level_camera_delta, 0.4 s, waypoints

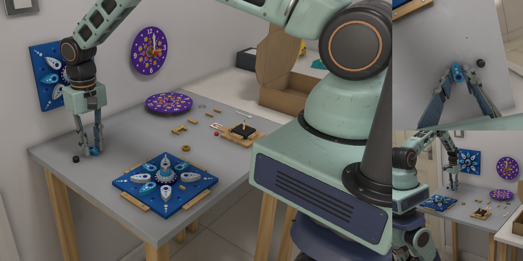R -282 538 885, 1 100 0, -72 1 -69, 28. Camera 562, 1 48 88, 100 -2 0

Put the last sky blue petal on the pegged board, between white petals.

R500497500500501500489
